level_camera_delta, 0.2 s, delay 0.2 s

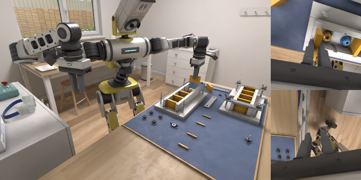R -219 251 537, 0 100 0, -93 0 36, 22. L 376 326 894, 0 100 1, -63 1 -78, 11. Base. Camera 452, 0 42 91, 100 -1 0

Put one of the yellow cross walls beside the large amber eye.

R500500500 L499510498499505500490 B500500500
